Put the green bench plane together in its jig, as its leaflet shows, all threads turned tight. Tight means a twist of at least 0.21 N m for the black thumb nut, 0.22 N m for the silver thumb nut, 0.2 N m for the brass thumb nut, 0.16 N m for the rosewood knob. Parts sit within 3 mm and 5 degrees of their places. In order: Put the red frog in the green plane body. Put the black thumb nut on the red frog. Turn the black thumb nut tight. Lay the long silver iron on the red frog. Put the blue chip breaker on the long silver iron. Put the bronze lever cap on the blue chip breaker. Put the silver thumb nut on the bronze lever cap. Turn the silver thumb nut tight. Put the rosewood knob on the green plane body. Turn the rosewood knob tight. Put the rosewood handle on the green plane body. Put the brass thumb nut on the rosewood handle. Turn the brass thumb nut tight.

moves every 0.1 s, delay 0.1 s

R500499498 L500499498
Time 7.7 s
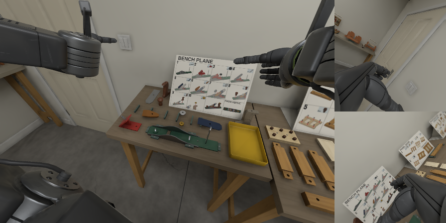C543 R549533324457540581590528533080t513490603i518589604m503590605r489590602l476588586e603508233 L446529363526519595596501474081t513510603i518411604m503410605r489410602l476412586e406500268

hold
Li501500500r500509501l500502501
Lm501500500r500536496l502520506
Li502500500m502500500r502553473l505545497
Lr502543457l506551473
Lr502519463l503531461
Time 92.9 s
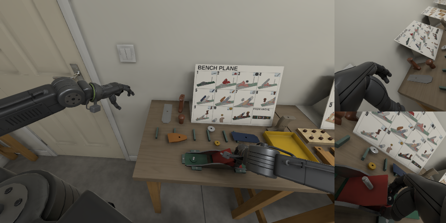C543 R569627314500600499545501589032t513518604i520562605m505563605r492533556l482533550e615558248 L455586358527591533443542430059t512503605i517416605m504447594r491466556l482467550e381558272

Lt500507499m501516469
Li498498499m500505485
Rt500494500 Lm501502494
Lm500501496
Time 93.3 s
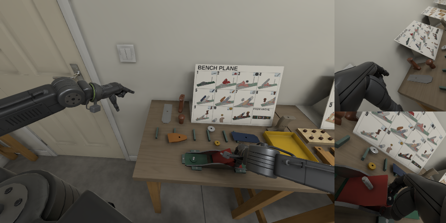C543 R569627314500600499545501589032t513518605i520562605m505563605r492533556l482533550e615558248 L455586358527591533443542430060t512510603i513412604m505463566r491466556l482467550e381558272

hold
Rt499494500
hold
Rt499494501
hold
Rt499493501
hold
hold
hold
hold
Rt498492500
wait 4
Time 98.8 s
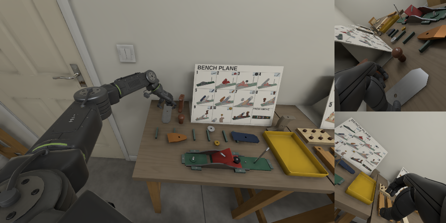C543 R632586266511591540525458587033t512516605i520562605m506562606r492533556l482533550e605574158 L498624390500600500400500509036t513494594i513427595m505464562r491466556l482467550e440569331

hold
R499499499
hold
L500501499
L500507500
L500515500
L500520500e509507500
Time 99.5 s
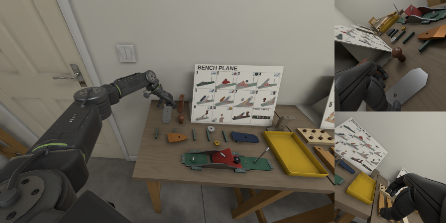C543 R632586266511591540525458587033t512516605i520562605m506562606r492533556l482533550e605574158 L498626390500600500400500509036t513494594i513427595m505464562r491466556l482467550e441570331

R499499500 L500522500
L499519500
L499516500
L499509499
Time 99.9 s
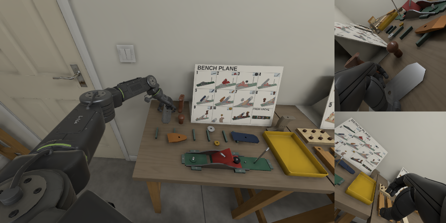C543 R632586266511591540525458587033t512516605i520562605m506562606r492533556l482533550e605573158 L498634390500600500400500509036t513494594i513427595m505464562r491466556l482467550e443573331

hold
L499504499
hold
Li500500501
hold
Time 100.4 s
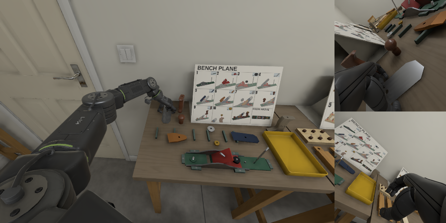C543 R632586267511591540525458587033t512516605i520562605m506562606r492533556l482533550e605573158 L498634391500600500400500509036t512494594i512427594m505464562r491466556l482467550e444573331

Lt501495497i501505497
hold
L499503499i501505498
Lt500496499
Li500502500
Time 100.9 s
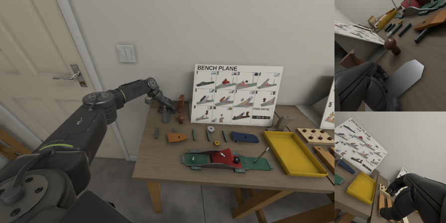C543 R632586266511591540525458587033t512516605i520562605m506562606r492533556l482533550e605573158 L498634390500600500400500509029t513489591i513432591m505464562r491466556l482467550e444573331

Lt500494499i500505499m500500498r500500498l500500499
Ll500500498
Lm500500497r500500497
Ll501500498
hold
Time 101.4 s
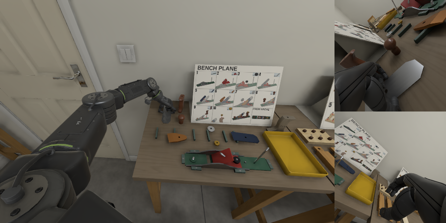C543 R632586266511591540525458587033t512516605i520562605m506562606r492533556l482533550e605573158 L498634390500600500400500509028t513488591i513432591m505464559r492466553l482467548e444573331

Lm500500498r500499498l500499498
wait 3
L499499499
hold
hold
L500498499
hold
L500497499
L499496499t500495499i501506499
L499494499t500494499i501507499m500499499r500500499l501500499
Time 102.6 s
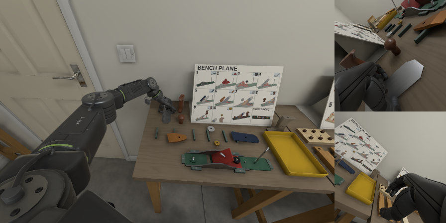C543 R632586266511591540525458587033t512516605i520562605m506562606r492533556l482533550e605573157 L498634390500600500400500509028t513488591i513431591m505464558r492465551l482466546e443573331

L499492499
L500489499t500492498i501509498m500500498r500499498l500500498
L499487499
L499489499t500491498i501510497m500500498r500499498l500499499
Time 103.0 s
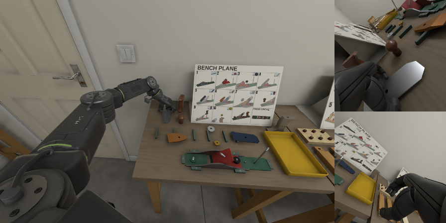C543 R632586266511591540525458587033t512516605i520562605m506562606r492533556l482533550e605573157 L498632390500600500400500509028t513488591i513432592m505463556r492465549l482466545e442572331

hold
hold
Lt500490498i502511497m500499498r500500499l500500499
hold
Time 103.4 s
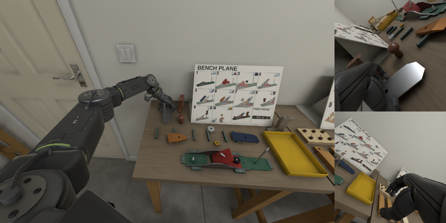C543 R632586266511591540525458587033t512516605i520562605m506562606r492533556l482533550e605573157 L498630390500600500400500509028t513488591i513432592m505463554r492464548l482465544e442571331

hold
L500484494499498498500
L501468486499495496500
L503452470500490489500e445479488
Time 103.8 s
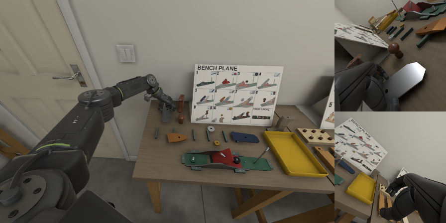C543 R632586266511591540525458587033t512516605i520562605m506562606r492533556l482533550e604573157 L498628389501600500400501508028t513488591i513432592m505462553r492464547l482465543e438570330

L504444453502486483500
L507443438502483475500
L510445429501482471500
L514448426496481468500
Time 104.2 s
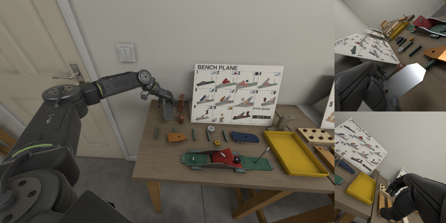C543 R632585266511591540525458587033t512516605i520562605m506562606r492533556l482533550e605573158 L501610375519598505402520492028t513488591i514432592m505462553r492464547l482465543e414563321

L518452428488482469500
L520459436478483474500
L521467446469484479500
L521476458464485486500
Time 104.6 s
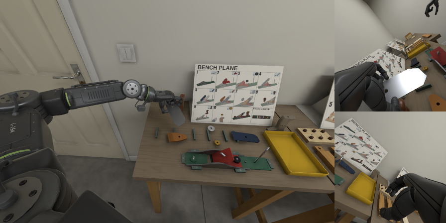C543 R632585267511591540525458587033t512516605i520562605m506562606r492533556l482533550e605573158 L508594353549587500418546467028t513488592i514432592m505462553r492464547l482465543e402560312

L519484469461485492500e503491504
L518492478460485496500e509491509
L517498484460485499500
L515507490463485500500
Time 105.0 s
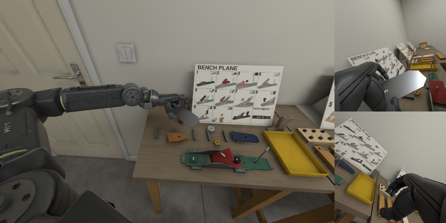C543 R632586267511591540525458587033t512516605i520562605m506562606r492533556l482533550e605573158 L515590342560575473431532435028t513488592i514432592m505462553r492464547l482465543e403558313

L513515495468486500500
L509523498478489500500
L506527499487493500500
L503520499
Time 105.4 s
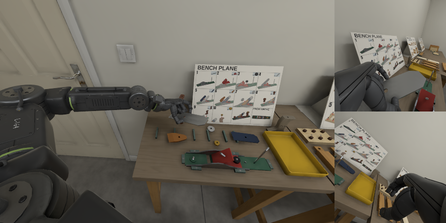C543 R632586266511591540525458587033t512516605i520562605m506562606r492533556l482533550e605573158 L520595340565563458442507419028t513488592i514432592m505462553r492464547l482465543e407559316

L500511499
L499503499500499500500
hold
hold
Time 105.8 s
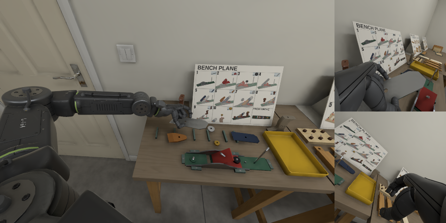C543 R632586266511591540525458587033t512516605i520562605m506562606r492533556l482533550e605573158 L520599340566562458443504418028t512488592i513432592m505462553r492464547l482465543e408560317

hold
hold
B500498502
B500492506
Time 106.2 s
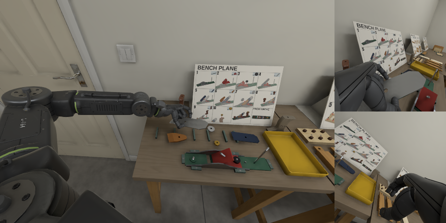C543 R632586266511591540525458587033t512516605i520562605m506562606r492533556l482533550e605573158 L520599340566562458444504417028t512488592i513432592m505462553r492464547l482465543e408560317

Lt502490497i501510497r500499499 B500483513
B501473521
B502464528
B502456534
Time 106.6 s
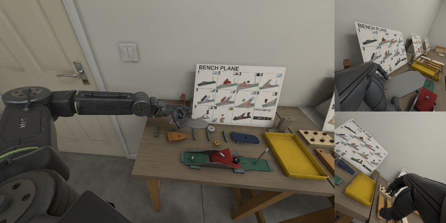C543 R632586266512591540525458587033t512516605i520562605m506562606r492533556l482533550e606573158 L521599340566562458444504418028t514488591i513432592m505462553r492464547l482465543e409560317

B502449540
B503443545
B503439548
B503435551
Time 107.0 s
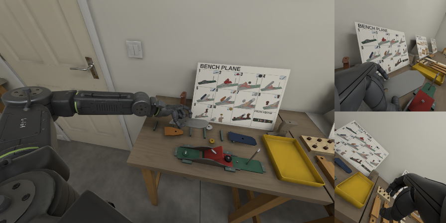C543 R632586267511591540525458587033t512516605i520562605m506562606r492533556l482533550e609573158 L521599340566562458444504417028t514488591i513432592m505462553r492463547l482465543e409560314

B504432553
B504431554
B504432553
B504433552
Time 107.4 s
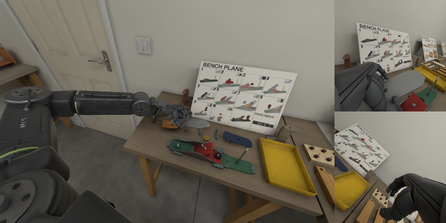C543 R632586267511591540525458587033t512516605i520562605m506562606r492533556l482533550e609573159 L520599340566562458444504417028t514488591i513432592m505462553r492463547l482465543e409560314

B504436550
B503441547
B503446542
B502452537
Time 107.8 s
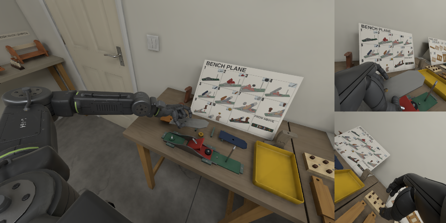C543 R632586267511591540525458587033t512516605i520562605m506562606r492533556l482533550e608573159 L520599340566562458444504417028t514488591i513432592m505462553r492463547l482465543e408560315

B502460531
B501469525
Lt499490497 B501478518
B500487510
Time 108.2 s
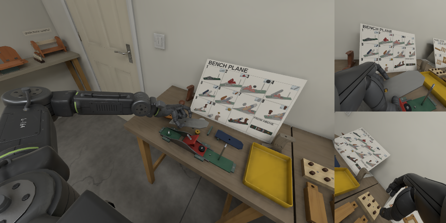C543 R631586267511591540525458587033t512516605i520562605m506562606r492533556l482533550e605573159 L520599340566562458444504417028t514488591i513432592m505462553r492463547l482465543e407560316

hold
hold
hold
hold
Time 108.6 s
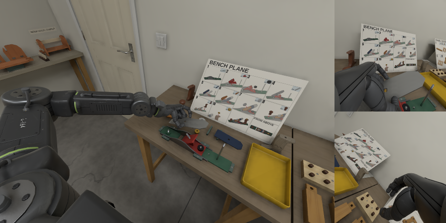C543 R632586266511591540525458587033t512516605i520562605m506562606r492533556l482533550e605573158 L520599340566562458444504417028t513487591i513431592m505462553r492463547l482465543e408560317

hold
L496491503
L491488507
L489509509
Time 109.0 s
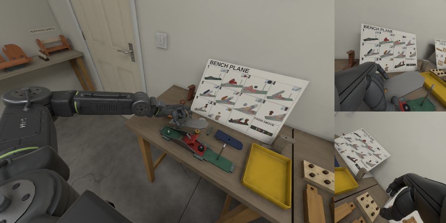C543 R632586266511591540525458587033t512516605i520562605m506562606r492533556l482533550e605573158 L519597341566562458444504417028t513487591i513431592m505462553r492463547l482465543e407560316

L492536508
L500547502
L506539497
L506522495
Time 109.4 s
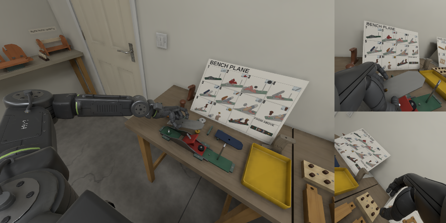C543 R632586266511591540525458587033t512516605i520562605m506562606r492533556l482533550e605573158 L518608343566562458444504418028t513487591i513431592m505462553r492463547l482465543e409564317

L504509496
hold
hold
L499499499
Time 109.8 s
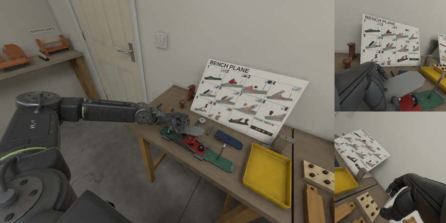C543 R632586266511591540525458587033t512516605i520562605m506562606r492533556l482533550e605573158 L520612342566562458444504417028t513487591i513431592m505462553r492463547l482465543e410565318

hold
hold
L499499499499500498500
L498499499496500494500
L498500500494500490500
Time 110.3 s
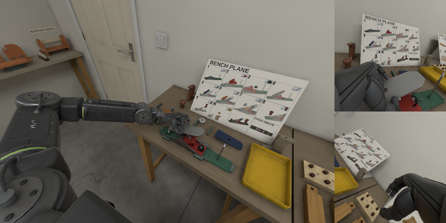C543 R632586266511591540525458587033t512516605i520562605m506562606r492533556l482533550e605573158 L520612341567561458444504417028t513487591i513431592m505462553r492463547l482465543e409565318

L497500500492500488500
L497500500492500487500
L497499500492500487500
L497499500492500486500
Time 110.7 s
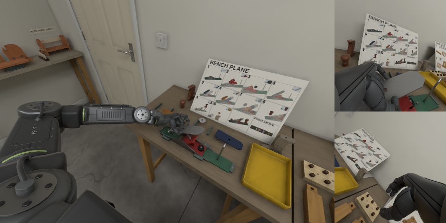C543 R632586266511591540525458587033t512516605i520562605m506562606r492533556l482533550e605573158 L519611341574548453444504417028t513487591i513431592m505462553r492463547l482465543e407576314

L498499500492500486500
L498499500492500486500
L498499500493500487500e503536483
L498500500494500489500
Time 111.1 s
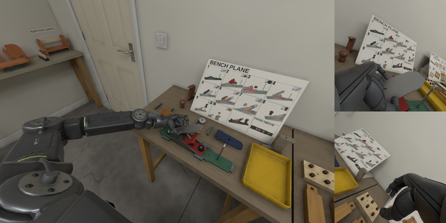C543 R632586266511591540525458587033t512516605i520562605m506562606r492533556l482533550e605573158 L519611342580531449445505417028t513487591i513431592m505462553r492463547l482465543e407587309

L499501499496500493500
L501502498e504515493
L503503497e504511496
L503504496e504510497
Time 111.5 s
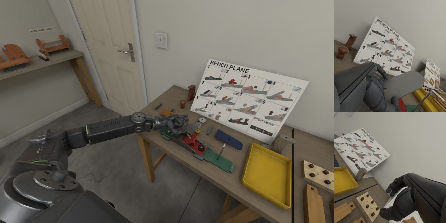C543 R632586267511591540525458587033t512516605i520562605m506562606r492533556l482533550e605573158 L519611341582523447445506417028t513487591i513431592m505462553r492463547l482465543e409593306

L503504496e503508497
L503504496e503508497
L504503496e504508497
L503504497
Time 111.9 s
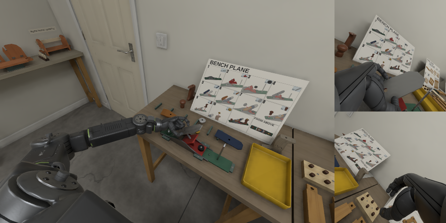C543 R632586266511591540525458587033t512516605i520562605m506562606r492533556l482533550e605573158 L521613340582522447445506417028t513487591i513431592m505462553r492463547l482465543e410596305

L503504497
L503504497
L503504496
L503503497
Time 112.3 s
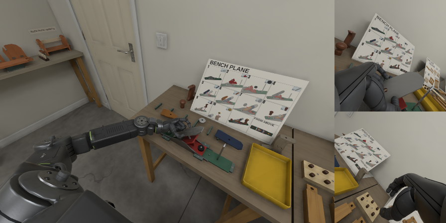C543 R632586267511591540525458587033t512516605i520562605m506562606r492533556l482533550e605573158 L522615340582522447445506417028t513487591i513431592m505462553r492463547l482465543e411598304

Lt501492498i501507498l500499500
L499499500t501495500i500504500
Lt501495500i500504500
Lt501495499i501504500
